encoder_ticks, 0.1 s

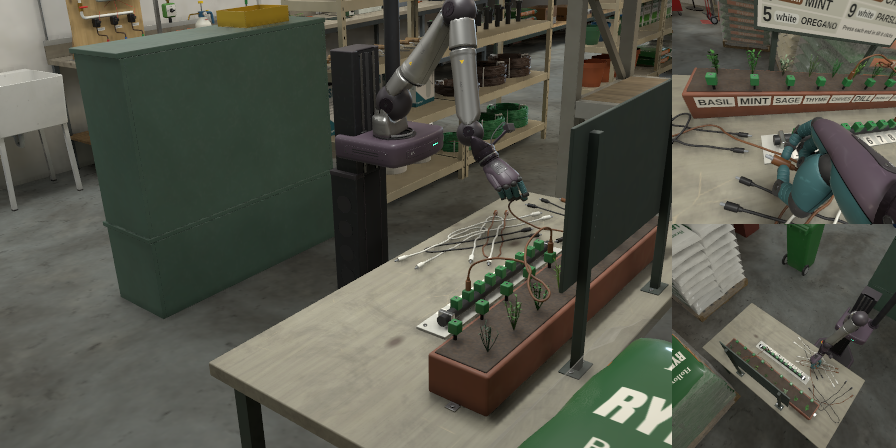R joints -10 38 -23 125 -30 -29 71, 525 -32 129, 22 36 -91, 85 -53 0, 1, tips 17 36 106, 20 58 108, 7 45 62, -10 43 56, -22 42 51. Torso joints 740. Base. Camera 1400 -1743 845, -63 68 -38, 75 66 -6
1937,2479,1787,3470,1702,1717,2852,1,17,36,106,20,58,108,7,45,62,-10,43,56,-22,42,51,740,0,0,2048

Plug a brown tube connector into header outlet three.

1860,2492,1712,3481,1857,1753,2862,0,18,44,103,20,49,104,7,45,63,-11,43,56,-21,42,51,738,0,0,2048
